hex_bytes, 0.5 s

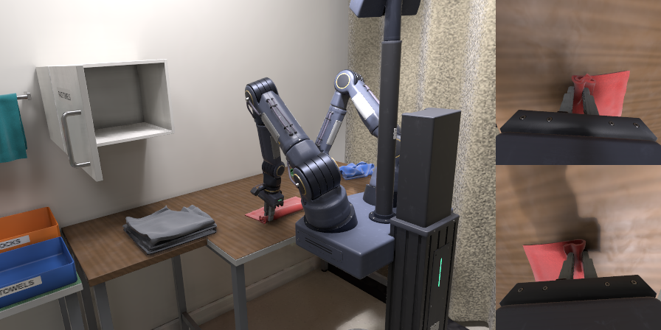R 243 643 1552, -11 98 17, 55 20 -81, 16. L 49 641 1420, -11 98 17, -55 -20 81, 16. Base. Camera 665, -2 28 96, 100 6 0

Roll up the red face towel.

81283778E4187FC7FCE3180B7AD790BC78137E2E38800800800
